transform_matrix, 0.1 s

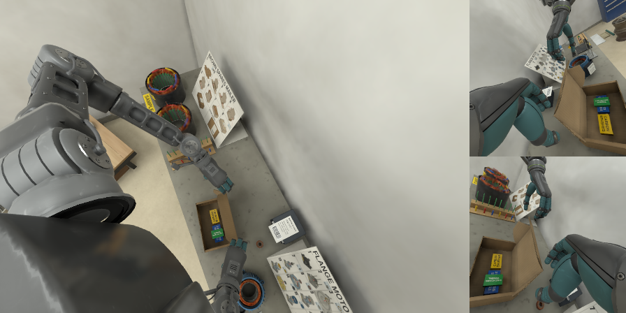R 151 -1 245, 11 8 -99, 79 59 13, 50, tips 15 14 124, 21 79 125, 4 79 125, -12 80 122. L 244 232 243, 4 -14 -99, -22 96 -15, 50, tips 15 -14 124, 21 -79 126, 4 -80 126, -13 -80 122. Base. Head 55 69. Camera 192 46 1029, 21 30 -93, 82 -57 0
right matrix: -0.599 0.793 0.110 0.151 0.801 0.594 0.077 -0.001 -0.004 0.134 -0.991 0.245; gripper: 0.050; thumb: 0.015 0.014 0.124; index: 0.021 0.079 0.125; middle: 0.004 0.079 0.125; ring: -0.012 0.080 0.122
left matrix: -0.973 -0.225 0.043 0.244 -0.228 0.963 -0.143 0.232 -0.009 -0.149 -0.989 0.243; gripper: 0.050; thumb: 0.015 -0.014 0.124; index: 0.021 -0.079 0.126; middle: 0.004 -0.080 0.126; ring: -0.013 -0.080 0.122
base: 0.000 0.000 0.000
head: 0.959 1.199

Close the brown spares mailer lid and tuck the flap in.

right matrix: -0.562 0.819 0.115 0.179 0.827 0.557 0.075 0.005 -0.003 0.138 -0.990 0.224
left matrix: -0.965 -0.259 0.047 0.258 -0.264 0.954 -0.142 0.213 -0.008 -0.149 -0.989 0.220; index: 0.021 -0.080 0.125
